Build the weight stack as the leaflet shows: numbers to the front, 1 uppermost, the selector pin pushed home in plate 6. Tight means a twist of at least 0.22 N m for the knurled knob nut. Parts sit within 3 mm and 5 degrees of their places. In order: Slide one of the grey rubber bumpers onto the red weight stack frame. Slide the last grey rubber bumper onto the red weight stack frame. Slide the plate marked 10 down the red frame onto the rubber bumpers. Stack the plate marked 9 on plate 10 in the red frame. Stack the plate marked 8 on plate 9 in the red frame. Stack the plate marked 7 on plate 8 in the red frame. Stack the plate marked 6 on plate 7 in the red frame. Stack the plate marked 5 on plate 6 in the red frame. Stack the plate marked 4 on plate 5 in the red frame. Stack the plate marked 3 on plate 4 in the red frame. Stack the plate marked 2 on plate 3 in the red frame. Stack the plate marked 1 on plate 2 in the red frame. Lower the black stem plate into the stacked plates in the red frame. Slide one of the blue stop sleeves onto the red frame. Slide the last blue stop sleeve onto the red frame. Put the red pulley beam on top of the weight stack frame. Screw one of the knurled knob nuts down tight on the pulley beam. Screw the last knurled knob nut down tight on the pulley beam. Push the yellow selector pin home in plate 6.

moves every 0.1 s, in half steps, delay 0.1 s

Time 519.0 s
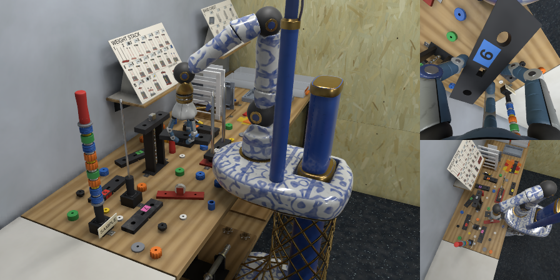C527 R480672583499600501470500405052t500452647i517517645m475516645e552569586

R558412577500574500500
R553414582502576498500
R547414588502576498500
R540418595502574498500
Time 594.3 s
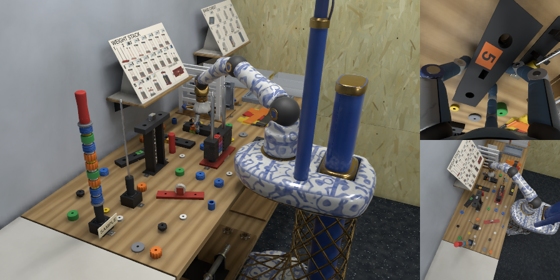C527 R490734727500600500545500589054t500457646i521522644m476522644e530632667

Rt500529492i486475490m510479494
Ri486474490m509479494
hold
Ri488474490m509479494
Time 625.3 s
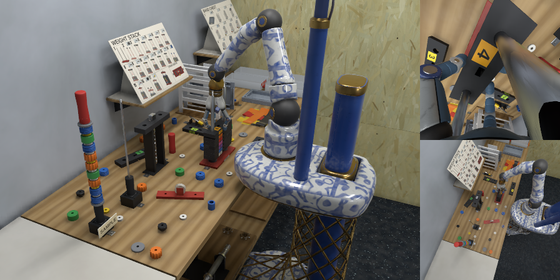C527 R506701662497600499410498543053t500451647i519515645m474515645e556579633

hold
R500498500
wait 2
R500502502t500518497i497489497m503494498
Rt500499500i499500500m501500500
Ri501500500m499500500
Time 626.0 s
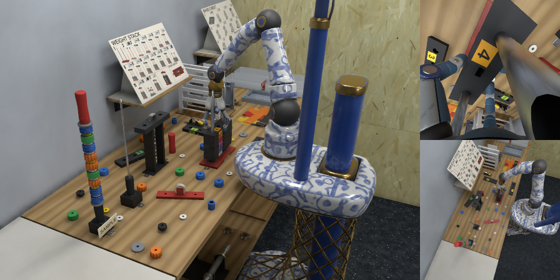C527 R506702662498600499410499543054t500450646i519516645m474515645e555579634

R500502500t500499500i502500500m498500500
Rt500499500i503501500m497501500
Rt500499500i503501500m496501500
Rt500493500i515505501m486507501
Rt500492500i520507501m485508501
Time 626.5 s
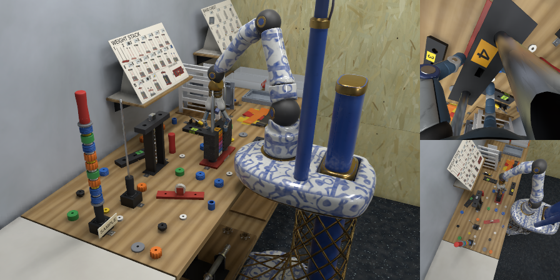C527 R506702662497600499410498543060t500447647i521517645m472517645e556579634

Rt500496500i518507501
Rt500501500
Rt500504500i505502500
Rt500504500
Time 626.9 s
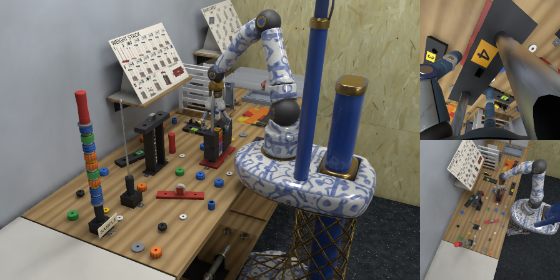C527 R506702662497600499410498543088t500441647i541525647m458524646e556579634

Rt500504500
Rt500504500i501500500
Rt500505500
R500496500t500496500i507504500m493504501
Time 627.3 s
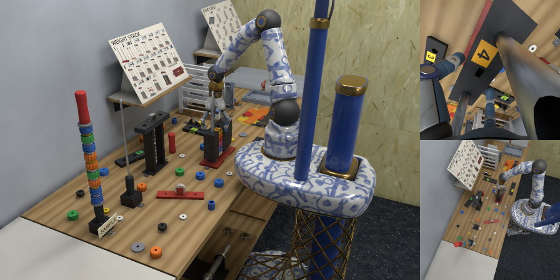C527 R506702662497600499410498543086t500446647i543525647m457525646e556579634

R500492500t500489500i512507500m488507501
R502480500t500483500i515508500m485508500
R502462498t500489500
R502438496t500495500
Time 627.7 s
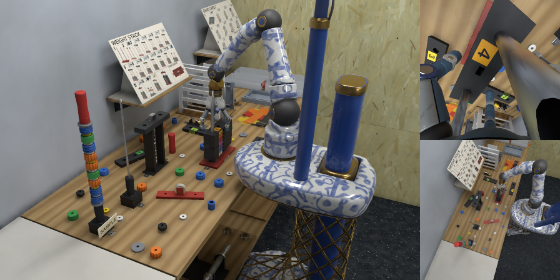C527 R506700662497600499410498543109t500437647i553531647m446531647e556578633

R502412498
R502390498
R504376496m500501500
R510376501
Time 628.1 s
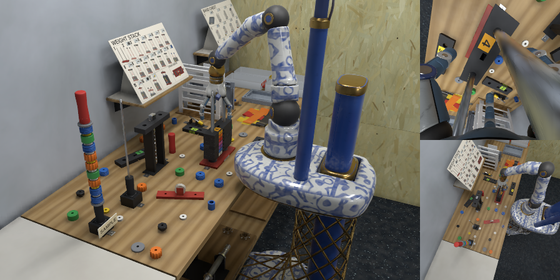C527 R507682662497600499410498543120t500432647i559534647m441533647e561573621

R519390510
R540422523
R563458533
R584500538500500498500
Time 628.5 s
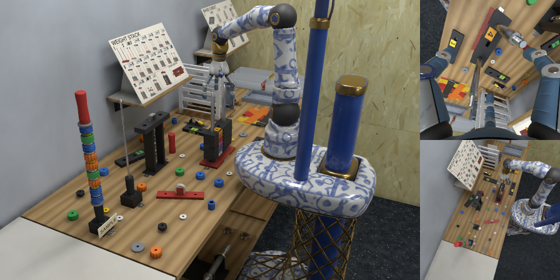C527 R511660664497600499410497542120t500432647i559534647m441534647e565570607

R599538535
R604564528500502496500
R600580519
R589592518
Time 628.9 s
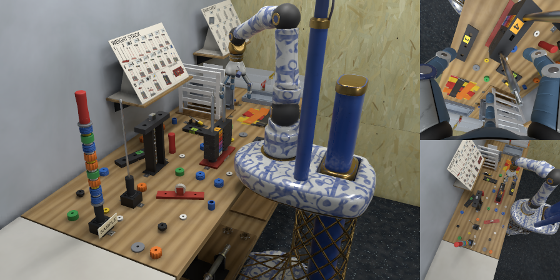C527 R531666671497600499410498543120t500432647i559534647m441534647e567569605

R574600520
R557610527500502496500e519516583
R541620531
R528626533
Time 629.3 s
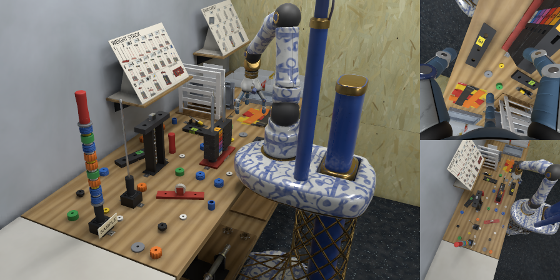C527 R547687675499600499410499544120t500432647i559534647m441534647e570571617

R523626533
R519618528504500498500
R514606522
R506586515
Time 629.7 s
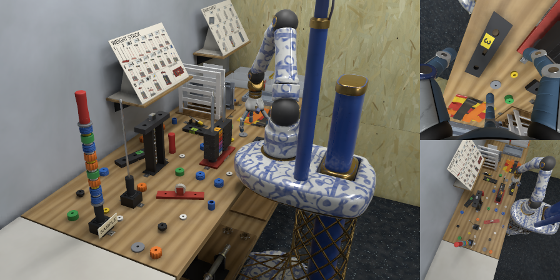C527 R552710681499600498410500544120t500432647i559534647m441534647e572581641

R503560508
R500534502
hold
hold
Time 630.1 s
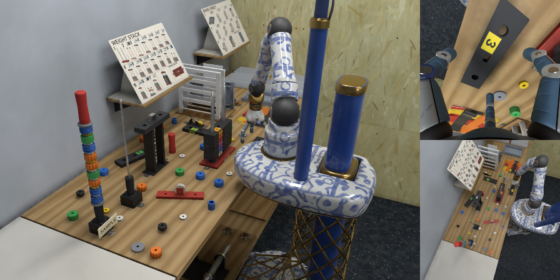C527 R554726683500600500410500544120t500432647i559534647m441534647e569589652

R500500500
hold
hold
R498506500t500503500i498499500m502498500
R498516498t500509500i493496500m507495500
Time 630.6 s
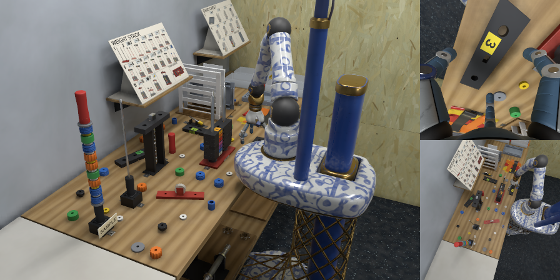C527 R554727683500600500410500544120t500432647i559534647m441534647e569589652

R498526496t500512500i490495500m511494500
R498532496i490495500m511494500
R498534496t500506500i490494500m511494500
R500532498t500504500i490494500m511494500
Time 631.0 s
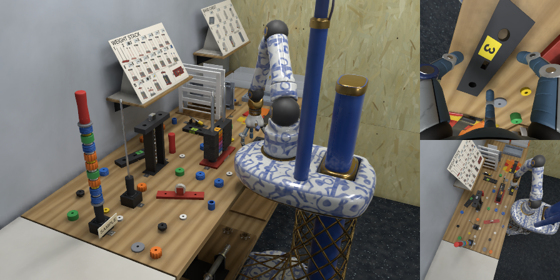C527 R554733682500600500410500544096t500444647i548528647m453527646e567593655

R500526500t500505500i490494500m511494500
R500518500t500507500i490494500m510494500
Rt500508500i490494500m499500500
R504504498t500510500i490494500
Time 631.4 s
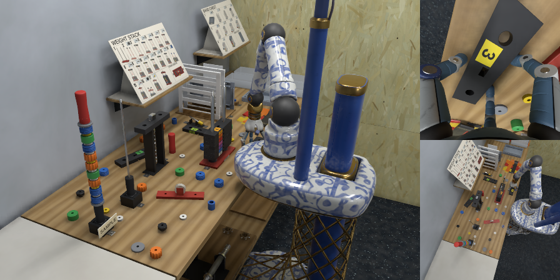C527 R553737682500600500410500544075t500451647i539523647m464522647e565596659

Rt500512500i490494500
Rt500499500i490493500
R504504500
Ri490492499
